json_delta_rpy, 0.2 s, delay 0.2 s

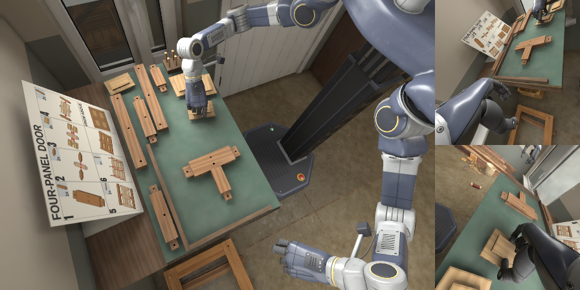R 459 -181 29, 0 0 -100, 21 98 0, 23, tips 16 21 106, 17 73 107, 7 45 63, -10 42 56, -22 42 51. L 441 387 143, 0 0 -100, -71 71 0, 46, tips 15 -16 124, 24 -77 125, 6 -77 125, -10 -40 66, -22 -39 60. Base. Camera 662 259 825, -23 -32 -92, -90 42 8

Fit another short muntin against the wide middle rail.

{"right": {"grip": 0.32, "thumb": {"thumb_x": -1.2, "thumb_y": -2.3, "thumb_z": 1.1}, "index": {"index_x": -0.1, "index_y": 2.5, "index_z": 0.0}}}
